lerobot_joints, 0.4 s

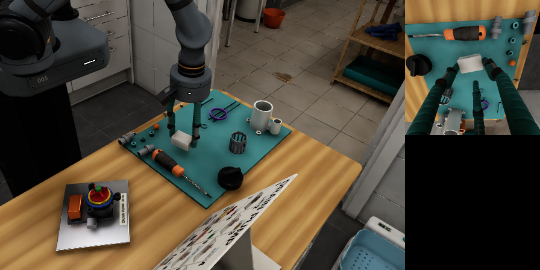R joints 24 -76 41 112 -8 31 -87, 420 216 64, 1 0 -100, -75 -66 -1, 65. Torso joints 778. Base. Camera 883 -309 672, -47 60 -65, 74 67 8
{"j1.pos": 23.8, "j2.pos": -76.1, "j3.pos": 40.6, "j4.pos": 112.3, "j5.pos": -8.1, "j6.pos": 31.0, "j7.pos": -86.6, "grip.pos": 51, "t1.pos": 778.2, "forward.pos": 0.0, "left.pos": 0.0, "turn_left.pos": 0.0}

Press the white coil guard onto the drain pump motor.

{"j1.pos": 30.1, "j2.pos": -77.1, "j3.pos": 31.4, "j4.pos": 120.3, "j5.pos": -7.6, "j6.pos": 32.3, "j7.pos": -53.8, "grip.pos": 45, "t1.pos": 778.2, "forward.pos": 0.0, "left.pos": -0.2, "turn_left.pos": 0.0}
